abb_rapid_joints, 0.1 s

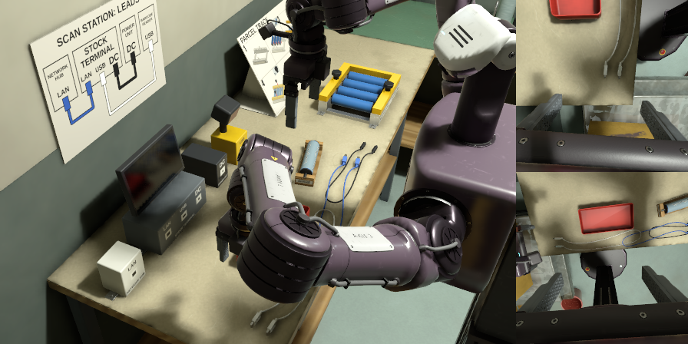R joints 161 8 -115 93 -81 69 164, 375 -14 444, 0 0 -100, 0 -100 0, 110. L joints 139 51 -130 129 -72 23 66, 382 217 194, 0 0 -100, -100 9 0, 110. Torso joints 747. Base. Camera 54 849 1015, 34 -70 -63, -90 -44 0
T_ROB_R: MoveAbsJ [161.0,8.5,-115.0,92.9,-80.6,69.0,163.6], vmax, fine, tool0;
T_ROB_R: g_MoveTo 110.0;
T_ROB_L: MoveAbsJ [139.4,50.8,-129.8,128.7,-72.4,23.2,65.7], vmax, fine, tool0;
T_ROB_L: g_MoveTo 110.0;
Set_torso [747.5];
Set_base [0.0,0.0,0.0];

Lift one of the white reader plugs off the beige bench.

T_ROB_R: MoveAbsJ [161.0,8.4,-115.1,92.8,-80.5,69.0,163.5], vmax, fine, tool0;
T_ROB_L: MoveAbsJ [137.6,50.3,-130.2,128.6,-71.6,21.5,66.0], vmax, fine, tool0;
T_ROB_L: g_MoveTo 70.0;
Set_base [-0.1,-0.2,0.0];
